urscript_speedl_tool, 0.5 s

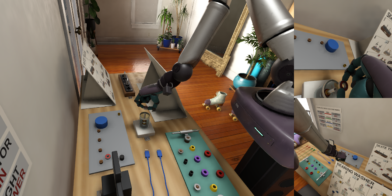R 28 433 558, -4 100 1, -95 -4 31, 8, tips 18 30 107, 18 62 109, 6 44 65, -10 42 58, -22 42 52. Base. Camera 562, 4 56 83, 100 -8 0

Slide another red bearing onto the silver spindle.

speedl(in_tool([0.000, -0.001, 0.051, 0.02, -0.02, 0.00]), a=5)
rq_move(255)
set_thumb([0.000, 0.000, 0.000])
set_index([0.000, 0.000, 0.000])
set_middle([0.000, 0.000, 0.000])
set_ring([0.000, 0.000, 0.000])
set_little([0.000, 0.000, 0.000])
set_base([0.000, 0.000, 0.000])
